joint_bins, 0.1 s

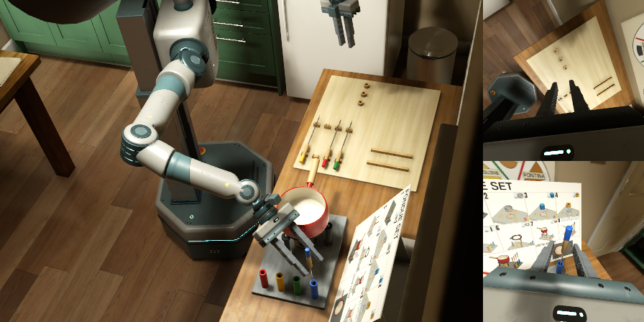R joints 47 108 -65 92 45 -28 68, 472 -928 181, 64 -59 -50, -68 -73 0, 48. L joints 116 8 -95 83 -71 82 125, 615 -90 270, 15 -13 -98, 75 -63 20, 30. Torso joints 622. Base. Camera 519 -1809 1588, -14 66 -74, 99 6 -13

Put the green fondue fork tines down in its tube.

125 135 134 137 137 120 126 96 128 128 128 128 128 128 128 60 128 128 128 128
